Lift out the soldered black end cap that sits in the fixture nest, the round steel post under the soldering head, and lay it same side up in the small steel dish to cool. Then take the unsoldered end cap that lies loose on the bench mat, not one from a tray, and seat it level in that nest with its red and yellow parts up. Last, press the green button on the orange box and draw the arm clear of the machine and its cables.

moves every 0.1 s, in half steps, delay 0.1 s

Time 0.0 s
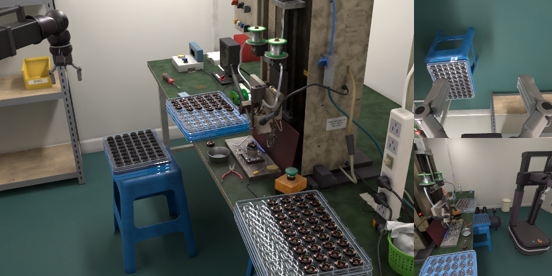C527 R386626611500600500404500471070e376578588

hold
R506500500500502500500
R517500500503506501500
R535500498505512502500
R554500498509518501496
R573498497511524500500
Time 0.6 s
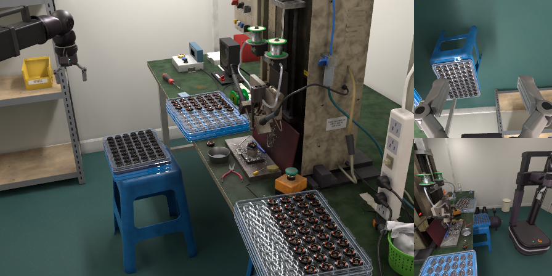C527 R391626611499600503403500478069e380578587

R588498497513528502497
R596498496515530501500
R598496495515532499500
R596496496515532499500
R596496496515532499496
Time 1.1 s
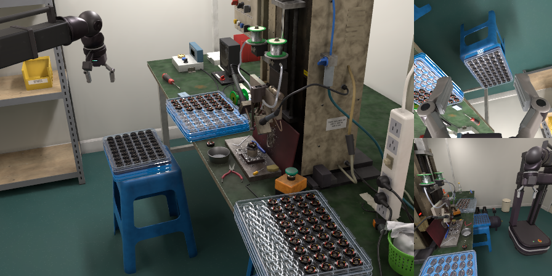C527 R416626609501599517400500506064e400578581

R596494496514532497500
R596494496513532495497
R594494496513532495500
R594492496515530495500
R595492494514530493500
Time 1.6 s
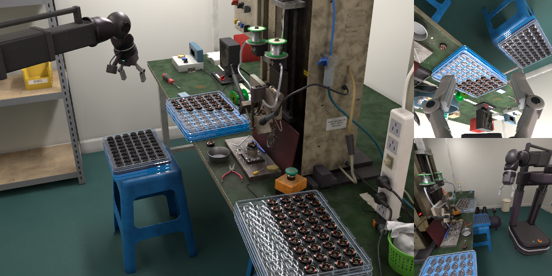C527 R443624608510595528407500536058e420578576

R594492495512532492496
R594490496512532492500
R594490496512532492497
R594490496512532492500
R594488496511532490500
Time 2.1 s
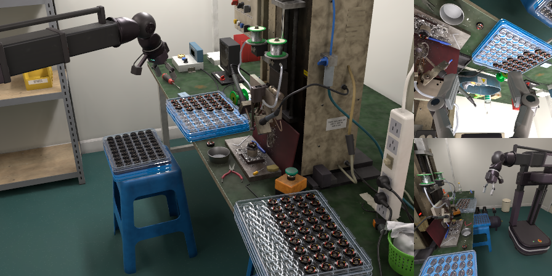C527 R470622607526590534422500562051e438578573

R594488496511532488500
R594486495511532488496
R592486495509532488500
R592486497508532487500
R595484498508532487500
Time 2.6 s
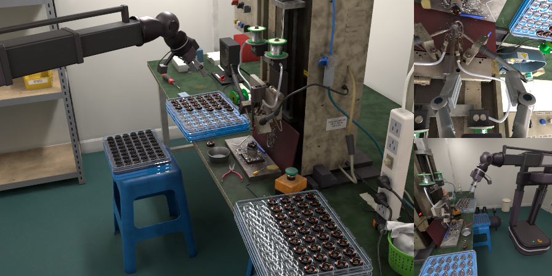C527 R496618605546583531444500583047e454578573

R592484497506532487497
R584486498504530488500
R573486497504524488500
R554490498503518490500
R535492498502512493500
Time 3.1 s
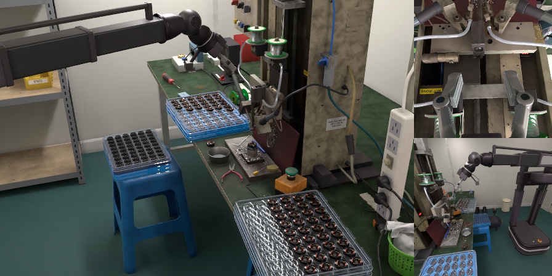C527 R519615604562576521468500595044e469577578

R519496500501508496500
hold
hold
hold
R500502500
R500508500e497510499
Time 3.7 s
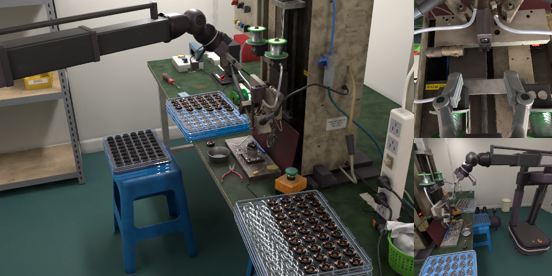C527 R523614604564575518473500596044e472577580

R500518500e499518498
R500526500e499526498
R500534500e499534498
R498540501e500540500
R498548501e502542499
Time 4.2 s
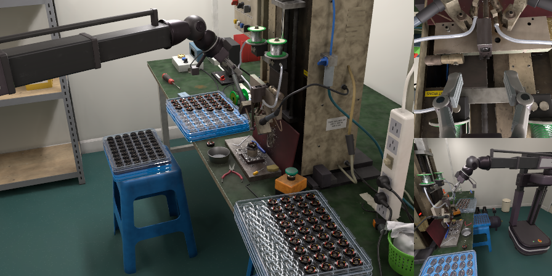C527 R523619604564574518473500596044e472583580

R500554500e504544501
R500554500e504542501
R500554500e503542501
R500550500e500542500
R500552500e502542499
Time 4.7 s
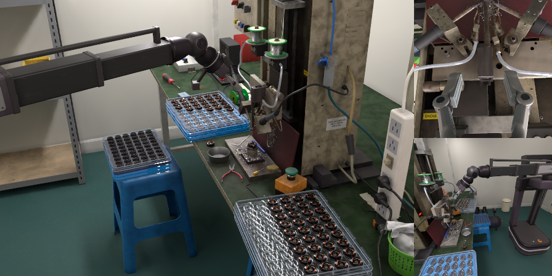C527 R522633604563576518473500596044e473596580

R500552500e500542500
R501550502e500542500
R501550502e500542500
R500550500e500542500
R500552500e500542500
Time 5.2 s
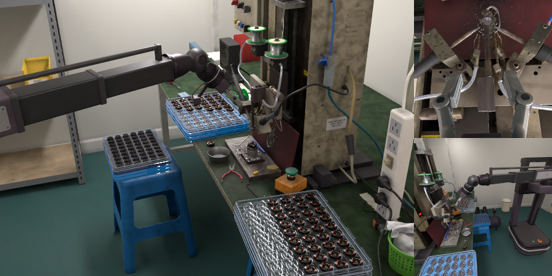C527 R523645604563576518473500596044e473608580

R500552500e500542500
R500552500e500542500
R498550501e499542498
R498550501e499542498
R500550500e500542500
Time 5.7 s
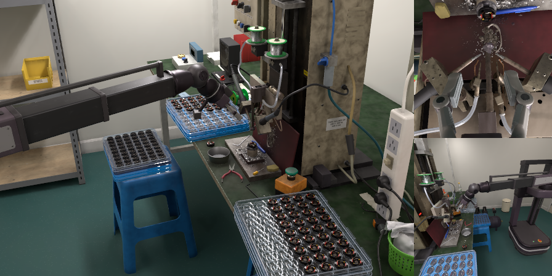C527 R523657604563576518473500596044e473621580

R500552500e502542499
R500550500e500542500
R500552500e502542499
R500550500e500542500
R500550500e500542500
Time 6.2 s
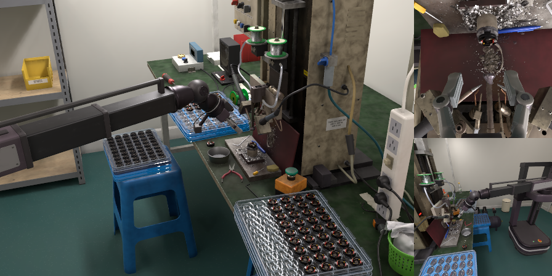C527 R523670604563576518473500596044e473633580

R500550500e500542500
R500552500e500542500
R500548500e500542500
R500540500e495542498
R498530501e495536498
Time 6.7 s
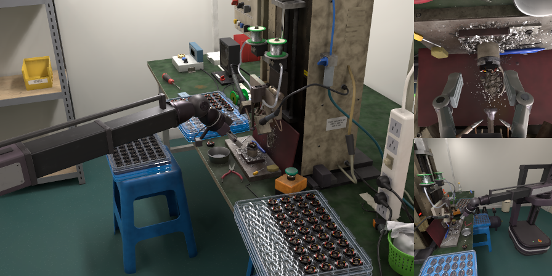C527 R523682604563575518473500596044e473646580

R498520501e497522499
R500508500e500510500
hold
hold
R506500504
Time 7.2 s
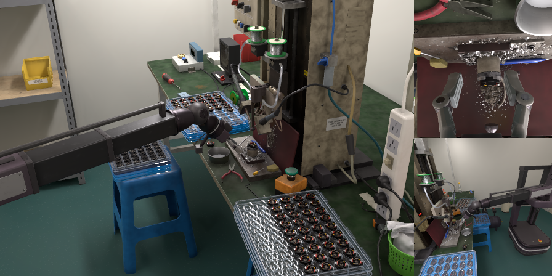C527 R522687604564574518473500596044e472651580

R513498508501500497500
R523498511
R529498515501500497500
R536498519501500497500
R538496518501500496500
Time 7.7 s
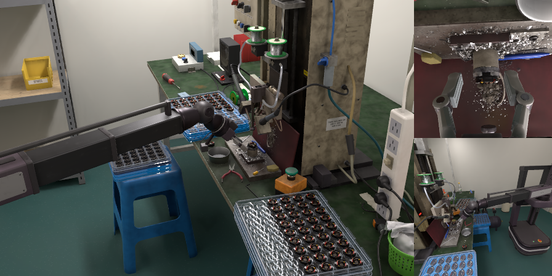C527 R528687607565573519473500596044e476651582

R533498514
R525500510
R517500505
R510498503
hold
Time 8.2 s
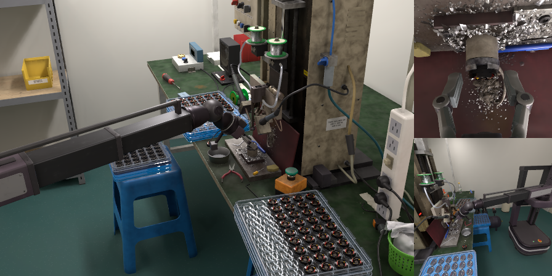C527 R536686610567572519473500596044e484651585

hold
R500500500500500500479
hold
hold
hold
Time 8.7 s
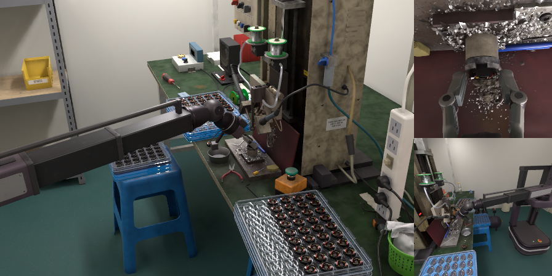C527 R536686610567572519473500596031e484651585

hold
hold
hold
R498500501500500500490
hold
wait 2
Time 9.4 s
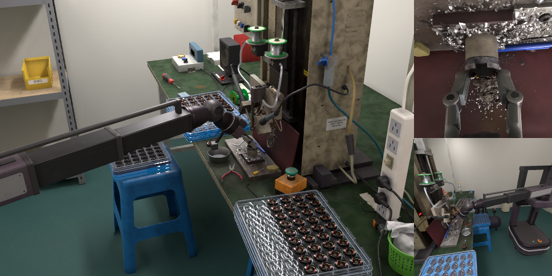C527 R536686610567572519473500596030e484651585

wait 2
R500498500
R500494500501500497500
R498488501502500493500
R496486499502500489500
R486486496504500488500
R474488492503500490500
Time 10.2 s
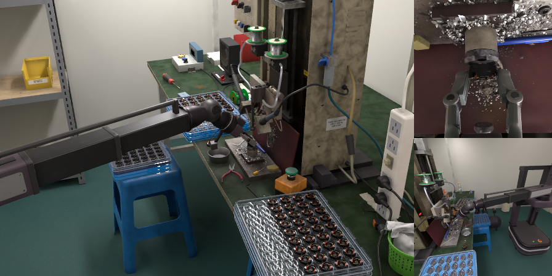C527 R535684610571568520473500596029e482651585

R457492492502500495500
R442498497500500500500
R431506509498500505500
R428514523496500512500
R431518533495500515500
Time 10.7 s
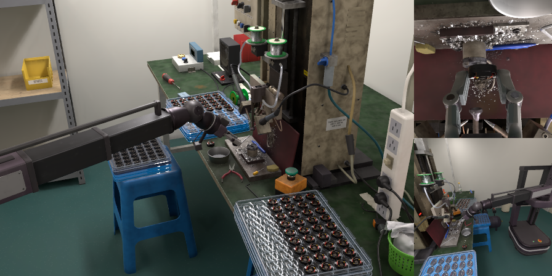C527 R520684610571567520473500596029e468651583

R442518535496500514500
R459514527498500511500
R474508518499500509500
R488504508
R497502503
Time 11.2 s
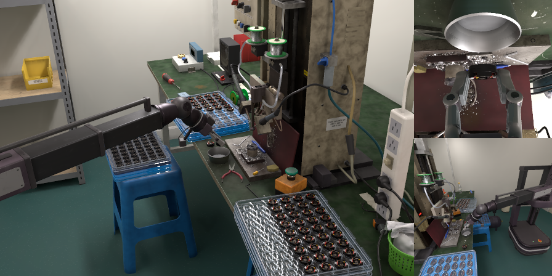C527 R508687617564574518473500596029e459651591

hold
hold
R500500500
R500510500e500510500
R500526500e500526500
R500542500e500538500
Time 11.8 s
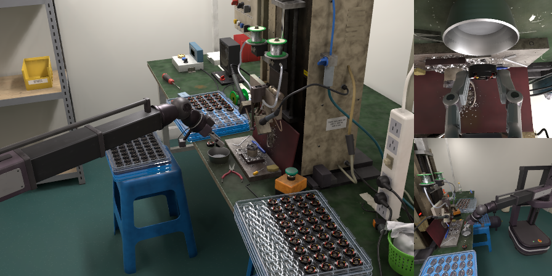C527 R508689617564575518473500596029e459652591

R500548500e503544501
R500550500e503544501
R500542500e500544500
R500528500e498530501
hold
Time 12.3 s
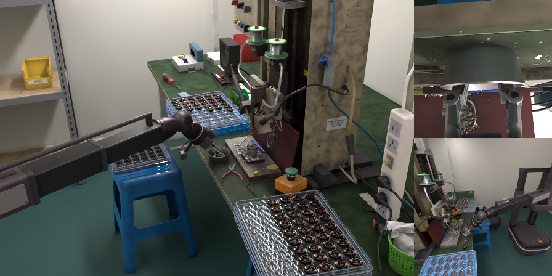C527 R508701617564575518473500596029e459664591

hold
hold
hold
R500500500500500500510
R500500500500500500506
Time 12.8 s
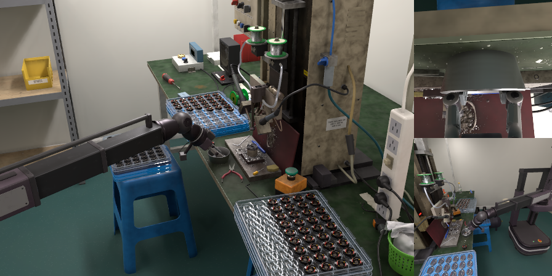C527 R508701617564574518473500596030e459665591

hold
hold
hold
hold
R500496500501500496500
R498490501501500491500
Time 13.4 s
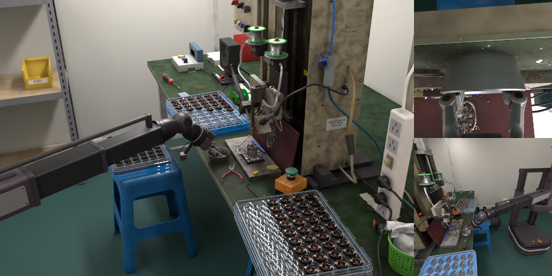C527 R508701617565574518473500596036e459665591

R498480501505500483500
R498470501507500478500
R494464506508498474500
R490462514508498474500
R485470531505496479500
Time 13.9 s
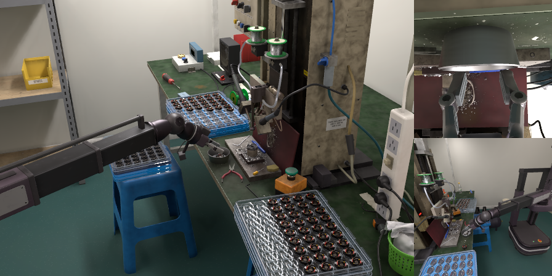C527 R507694618577560522472500596036e453665590

R479482550504494488503
R475492566502492495500
R472500576500492500504
R471508574498492505500
R475516562495492510500
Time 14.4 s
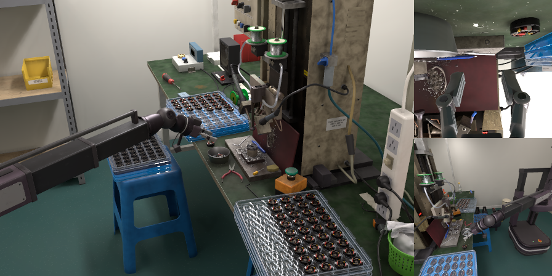C527 R500691635579554528466500594040e446665600

R484520544495494515500
R492522526495496515500
R496518514496498514500
R498514505497500510500
R500508500498500505500
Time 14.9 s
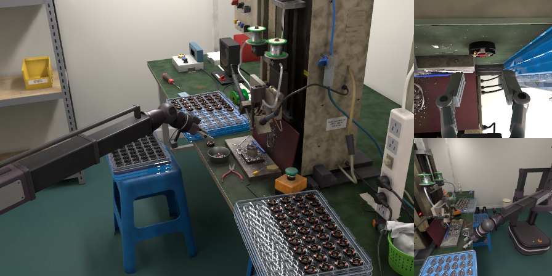C527 R497696643571564529463500593040e447665610

hold
hold
R502504499499500503500
R503506501498500505500
R505512502496500508500
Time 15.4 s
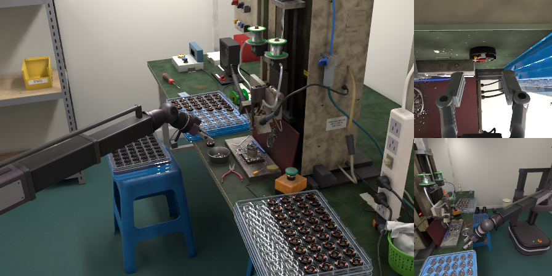C527 R498697643569566528462500593040e448665610

R505516502496500512500
R508518504495500515500
R508516504494500513500
R505512502495500510500
R503508501498500507500
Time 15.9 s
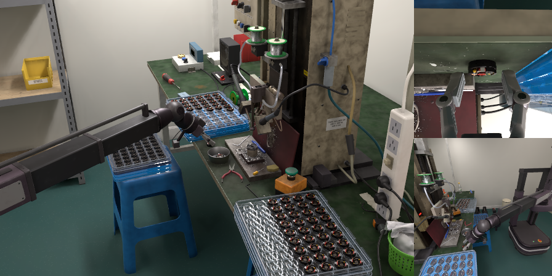C527 R499702644562575525462500593040e453665613

hold
hold
R500500500500500500484
hold
hold
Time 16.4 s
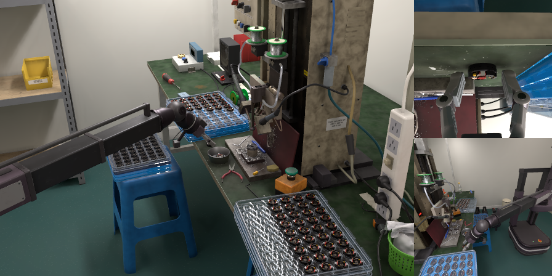C527 R499702644560576524462500593038e455665613

hold
hold
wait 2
R500500500500500500490
hold
hold
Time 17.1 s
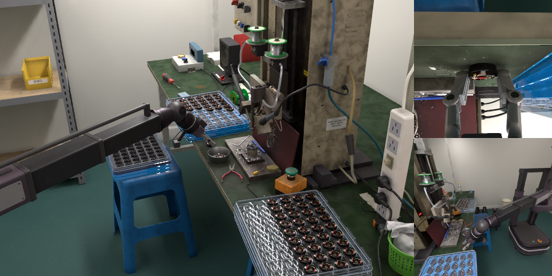C527 R499702644560576524462500593030e455665613

hold
hold
R500496500
R500482500e498482501
R500466500e498466501
R500452500e496458501
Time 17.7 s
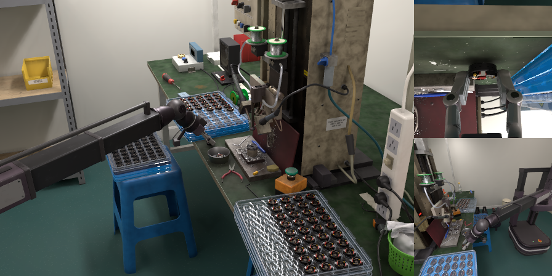C527 R500700644560576524462500593029e455663613

R500444500e494456500
R500444500e496456499
R500448500e498458501
R500456500e501458502
R500470500e503466503
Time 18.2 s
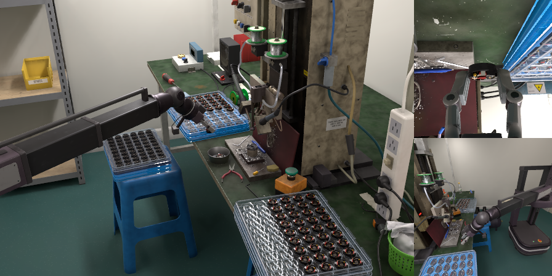C527 R499687644561575525462500593029e454651613

hold
hold
hold
hold
hold
R506500492500502500500
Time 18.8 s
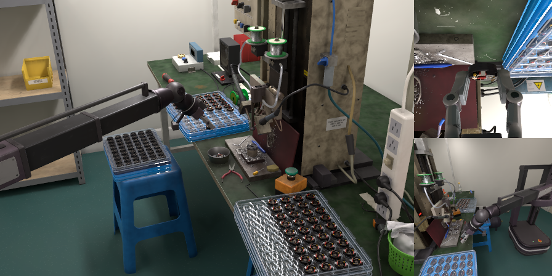C527 R499684644560576524462500593029e455647613

R512500481
R522500465500502500500
R530500451500504500500
R541500437500506500500
R548500426500506500500
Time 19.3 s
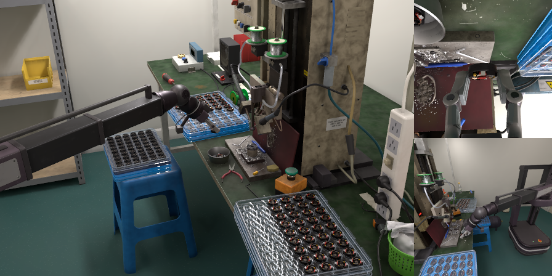C527 R505684635560576523465500594029e458647607

R550500421500506500500
R550500421499506498500
R552500424499506498500
R551500435500506500500
R553498452
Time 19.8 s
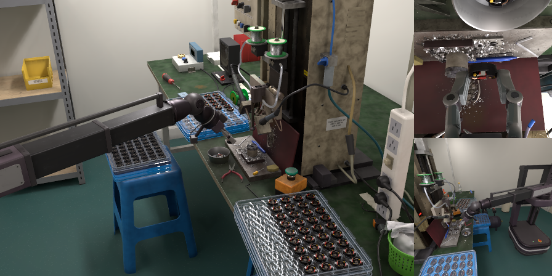C527 R519684614562576519470500596029e470647590

R553498471498504501500
R550500491
R546500503
R536500506
R525500506
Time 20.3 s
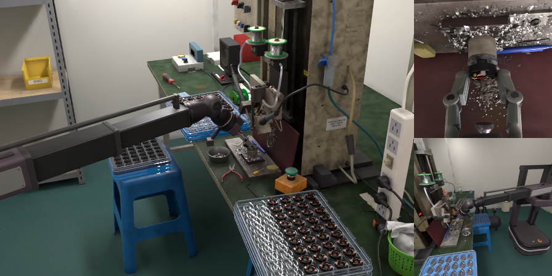C527 R533684609562577517473500596029e483647585

R515498505
R508498504
hold
hold
hold
R500504500
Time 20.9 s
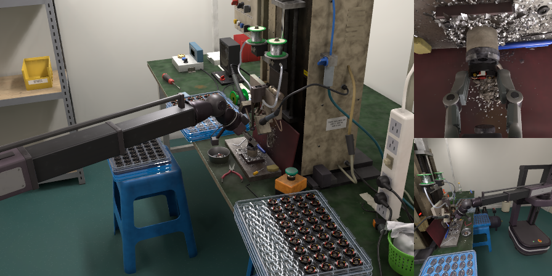C527 R536684610562576517473500596029e487647586

R500510500e500512500
R500516500e500516500
R498512501e500514500
R498510501
hold
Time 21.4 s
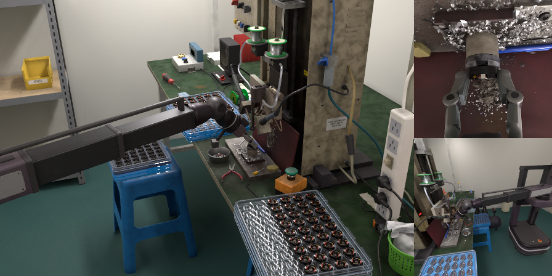C527 R536686610563576518472501596030e487649586

hold
hold
R500502500
R500498500
hold
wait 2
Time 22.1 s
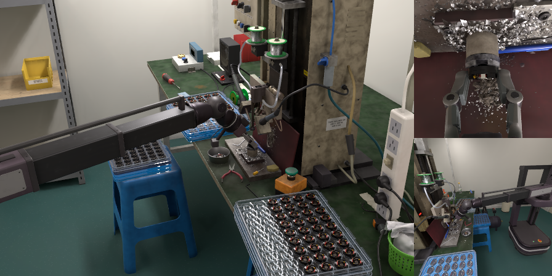C527 R536686610562576517473500596029e487648586

hold
hold
R501498502
hold
R503500501
hold
R500500500
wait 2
R500502500
R500508500
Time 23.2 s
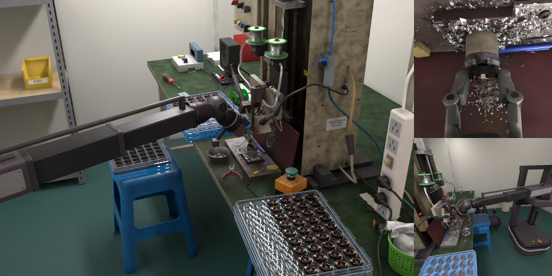C527 R536686610562576517473500596029e487648586

R500510500
hold
hold
hold
R503506501498500501514
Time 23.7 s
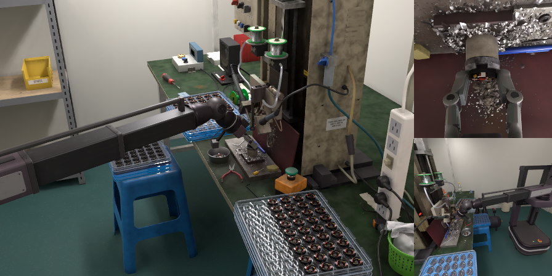C527 R536687610563576518472500596029e487650586

hold
hold
R501500502
hold
hold
hold
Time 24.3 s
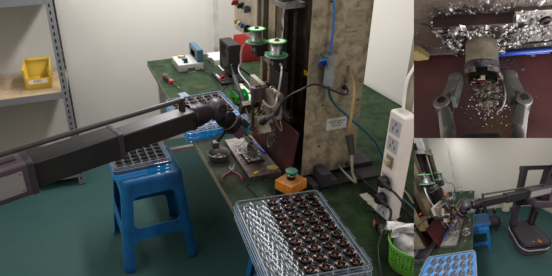C527 R536687610562576517472501596043e487650586

hold
R493500498
R482500496
R467498490
R457498486500500500497
R455498474502500499500
R460494459503500497493
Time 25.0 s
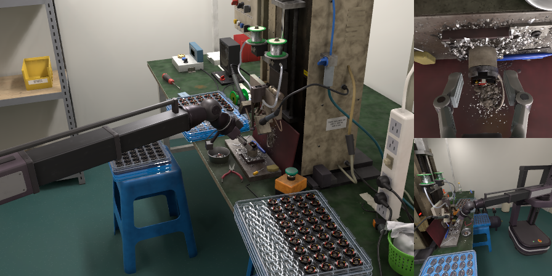C527 R530687608562576518472501596042e480650584

R477490442502500493500
R494486430502500489490
R511484418504500486500
R522480407504500486487
R526480406505500485500
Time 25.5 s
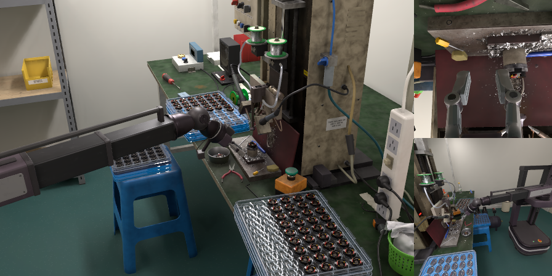C527 R525684591568570520472500596027e472650567

R526478406505500483488
R526478406505502483500
R527478408505502483493
R530480415503500484500
R535482424504500486494
